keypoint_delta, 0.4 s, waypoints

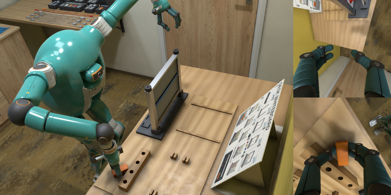R -257 949 654, -1 100 0, -41 0 91, 26, tips 0 -22 145, 12 21 147, -12 22 147. L 41 641 1268, 40 89 -21, -78 46 43, 45, tips 0 32 146, 12 -30 146, -12 -31 147. Base. Camera 980, -9 65 75, 99 14 0

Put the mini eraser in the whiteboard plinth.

R500497501493499514506499485t500514495i500488496m500489497 L500500500t500499500i500500500m500501500 B500500500
